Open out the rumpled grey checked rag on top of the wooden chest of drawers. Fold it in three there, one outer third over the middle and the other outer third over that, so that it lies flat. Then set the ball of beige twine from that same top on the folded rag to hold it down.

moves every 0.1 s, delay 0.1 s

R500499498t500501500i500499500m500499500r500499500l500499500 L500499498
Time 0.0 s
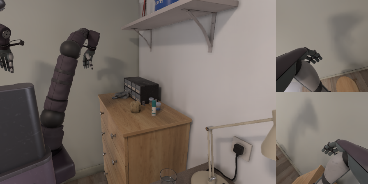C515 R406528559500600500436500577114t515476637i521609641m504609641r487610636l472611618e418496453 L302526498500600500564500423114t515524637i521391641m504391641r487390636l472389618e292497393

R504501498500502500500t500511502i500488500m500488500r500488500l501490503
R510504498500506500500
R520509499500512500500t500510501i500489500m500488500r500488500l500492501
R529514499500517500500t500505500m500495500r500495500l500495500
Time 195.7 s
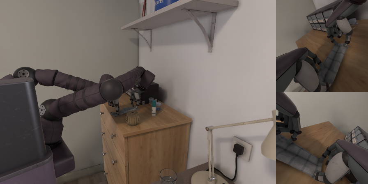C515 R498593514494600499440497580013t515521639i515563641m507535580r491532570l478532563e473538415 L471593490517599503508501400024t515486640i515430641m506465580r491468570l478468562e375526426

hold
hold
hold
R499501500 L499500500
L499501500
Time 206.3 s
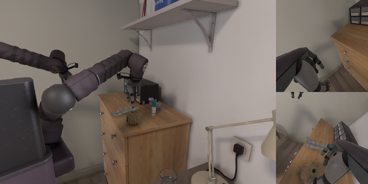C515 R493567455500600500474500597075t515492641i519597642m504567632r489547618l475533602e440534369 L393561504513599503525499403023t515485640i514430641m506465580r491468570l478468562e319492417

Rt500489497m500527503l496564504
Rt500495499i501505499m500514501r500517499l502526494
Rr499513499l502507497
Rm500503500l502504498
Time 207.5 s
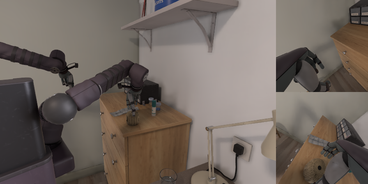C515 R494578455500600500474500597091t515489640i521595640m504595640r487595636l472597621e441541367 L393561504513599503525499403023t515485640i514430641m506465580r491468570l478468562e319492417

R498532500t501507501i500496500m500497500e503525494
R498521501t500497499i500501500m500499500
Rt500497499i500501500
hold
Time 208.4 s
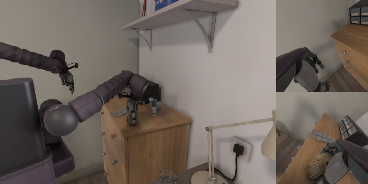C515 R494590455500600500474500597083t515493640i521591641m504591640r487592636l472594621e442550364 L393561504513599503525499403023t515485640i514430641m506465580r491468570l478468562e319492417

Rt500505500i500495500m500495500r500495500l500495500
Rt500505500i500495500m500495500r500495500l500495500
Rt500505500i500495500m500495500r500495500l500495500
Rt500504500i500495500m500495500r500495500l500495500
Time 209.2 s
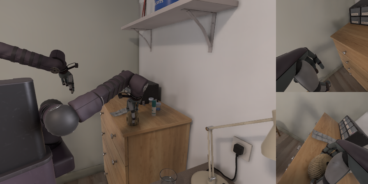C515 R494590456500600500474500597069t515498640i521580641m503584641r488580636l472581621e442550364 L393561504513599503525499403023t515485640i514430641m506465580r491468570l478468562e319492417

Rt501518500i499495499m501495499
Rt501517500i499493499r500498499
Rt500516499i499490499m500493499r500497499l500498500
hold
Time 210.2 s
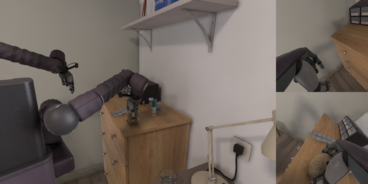C515 R494588456500600500474500597065t516502640i521580641m503583640r487578636l472578621e442548365 L393561504513599503525499403023t515485640i514430641m506465580r491468570l478468562e319492417

R488468534e495441524
R485479545t498516499e500448528
R483490552500501500500
R482496555
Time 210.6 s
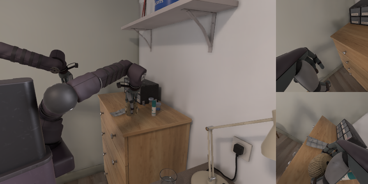C515 R491578464500600499474501597065t516502640i521580641m503583640r487578636l472578621e441531371 L393561504513599503525499403023t515485640i514430641m506465580r491468570l478468562e319492417

R482498556
R481499556
R481501556
R481504555
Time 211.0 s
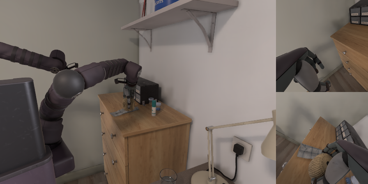C515 R486577481500600499475501597065t515502640i521580641m503583640r487578636l472578621e445523381 L393561504513599503525499403023t515485640i514430641m506465580r491468570l478468562e319492417

R483515547e517490530
R487526538
R491532523
R495530512
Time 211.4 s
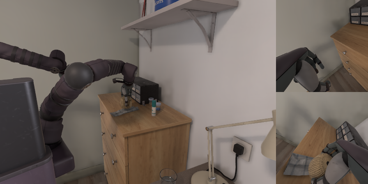C515 R482580496500600499475501597065t515502640i521580641m503583640r487578636l472578621e450518391 L393561504513599503525499403023t515485640i514430641m506465580r491468570l478468562e319492417

R497521504
hold
hold
hold
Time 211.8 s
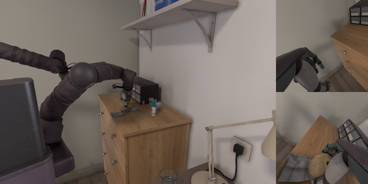C515 R480589500500600499475501597065t515502640i521580641m503583640r487578636l472578621e452519393 L393561504513599503525499403023t515485640i514430641m506465580r491468570l478468562e319492417

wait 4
R500499499
hold
hold
Rt499508500i500495500m500497500r500499500
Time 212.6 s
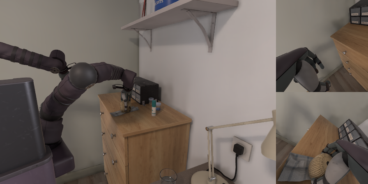C515 R481590500500600500475500597065t515502640i521580641m503583640r487578636l472578621e452519393 L393561504513599503525499403023t515485640i514430641m506465580r491468570l478468562e319492417

Rt499500500i500500501m500499500r500499500
Rt500498500i500502500m500502500r500502500l500502500
Rt500496500i500504500m500504500r500504500l500505500
Rt500490499i500511499m500511499r501510500l500517500
Rt500489499r500514500l500515500
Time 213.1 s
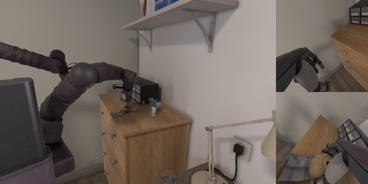C515 R481590500500600500475500597069t515500640i521582641m503585641r487579636l472579621e452519393 L393561504513599503525499403023t515485640i514430641m506465580r491468570l478468562e319492417

Rt500494500m501504500r500510500l500511500
Rt500499500
Rl500501500
Rt500501500
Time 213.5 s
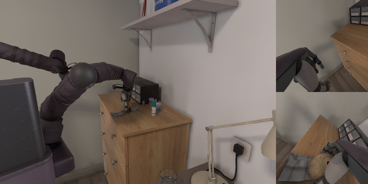C515 R481590500500600500475500597088t515490640i521592641m504593640r487593636l472596621e452519393 L393561504513599503525499403023t515485640i514430641m506465580r491468570l478468562e319492417

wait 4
R499494500
R499485500
R499472499
R499458498
R500449493
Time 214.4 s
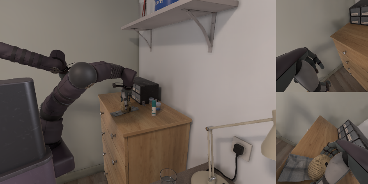C515 R481587500500600500475500597087t515491640i521593641m504592641r487593636l472596621e451518393 L393561504513599503525499403023t515485640i514430641m506465580r491468570l478468562e319492417

R502445486
R505447476
R508451466e490505482
R509455460
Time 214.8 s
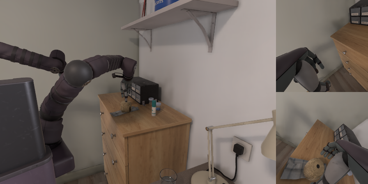C515 R481572498500600500475500597087t515491640i521593641m504592641r487593636l472596621e448516391 L393561504513599503525499403023t515485640i514430641m506465580r491468570l478468562e319492417

R510459457
R509464460
R507471467
R504480477
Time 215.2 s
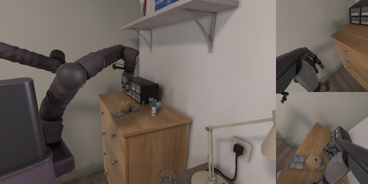C515 R484558486500600500475500597087t515491640i521593641m504592641r487593636l472596621e444519384 L393561504513599503525499403023t515485640i514430641m506465580r491468570l478468562e319492417

R502488487
hold
hold
hold
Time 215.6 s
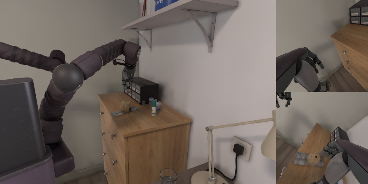C515 R486552478500600500475500597087t515491640i521593641m504592641r487593636l472596621e443519382 L393561504513599503525499403023t515485640i514430641m506465580r491468570l478468562e319492417

hold
hold
hold
hold
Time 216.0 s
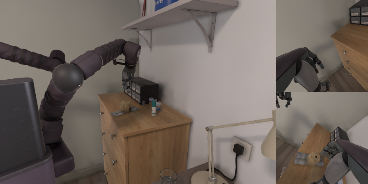C515 R486552478500600500475500597087t515491640i521593641m504592641r487593636l472596621e443519382 L393561504513599503525499403023t515485640i514430641m506465580r491468570l478468562e319492417

hold
hold
hold
hold
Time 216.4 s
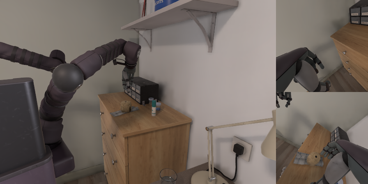C515 R486552478500600500475500597087t515491640i521593641m504592641r487593636l472596621e443519382 L393561504513599503525499403023t515485640i514430641m506465580r491468570l478468562e319492417

done
